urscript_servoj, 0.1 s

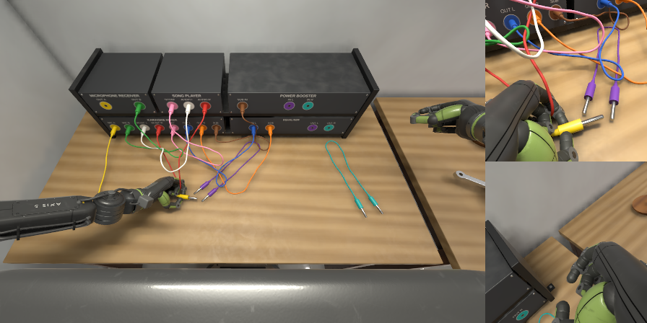R joints 73 99 -84 120 -129 38 -62, 462 -429 262, 54 52 -66, 56 -81 -18, 14, tips 17 26 106, 17 67 108, 6 43 74, -10 40 66, -22 39 59. L joints 50 69 -106 113 -23 -13 129, 342 192 3, -8 -53 -85, -99 16 0, 0, tips 17 -36 105, 19 -57 108, 7 -45 68, -10 -42 58, -22 -41 53. Torso joints 446. Base. Head 0 58. Camera 90 0 640, 52 0 -85, 0 -100 0
servoj([1.2806, 1.7257, -1.4712, 2.0942, -2.2464, 0.6568, -1.0816]) # right
rq_move(218) # right
set_thumb([0.017, 0.026, 0.106]) # right
set_index([0.017, 0.067, 0.108]) # right
set_middle([0.006, 0.043, 0.074]) # right
set_ring([-0.010, 0.040, 0.066]) # right
set_little([-0.022, 0.039, 0.059]) # right
servoj([0.8769, 1.2045, -1.8462, 1.9690, -0.4093, -0.2342, 2.2526]) # left
rq_move(254) # left
set_thumb([0.017, -0.036, 0.105]) # left
set_index([0.019, -0.057, 0.108]) # left
set_middle([0.007, -0.045, 0.068]) # left
set_ring([-0.010, -0.042, 0.058]) # left
set_little([-0.022, -0.041, 0.053]) # left
set_torso([0.446])
set_base([0.000, 0.000, 0.0000])
set_head([0.0018, 1.0171])

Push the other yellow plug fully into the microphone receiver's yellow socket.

rq_move(217) # right
set_thumb([0.017, 0.027, 0.107]) # right
set_middle([0.006, 0.044, 0.074]) # right
set_ring([-0.010, 0.041, 0.066]) # right
set_little([-0.021, 0.039, 0.060]) # right
servoj([0.9503, 1.2607, -1.8867, 2.0507, -0.3035, -0.3066, 2.2303]) # left
rq_move(255) # left
set_thumb([0.022, -0.064, 0.083]) # left
set_index([0.025, -0.031, 0.084]) # left
set_middle([0.007, -0.046, 0.065]) # left
set_ring([-0.010, -0.042, 0.057]) # left
set_little([-0.022, -0.042, 0.051]) # left
set_base([0.000, 0.000, -0.0003])
